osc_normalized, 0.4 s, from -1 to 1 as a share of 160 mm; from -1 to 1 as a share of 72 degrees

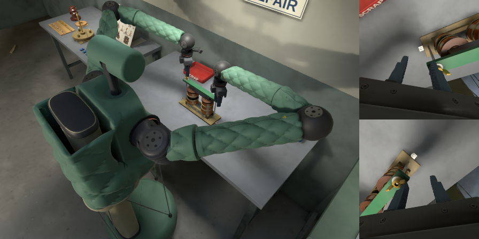R 561 -132 208, 0 0 -100, -55 -84 0, 46. L 620 178 208, 0 0 -100, -56 -83 0, 46. Base. Camera -223 -705 1092, 45 51 -74, 74 -67 -1

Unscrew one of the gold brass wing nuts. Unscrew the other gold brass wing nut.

[0.164, 0.006, 0.004, 0.003, 0.001, -0.125, 0.17, -0.164, -0.003, 0.003, -0.002, -0.001, -0.125, 0.17, 0.000, 0.000, 0.000]
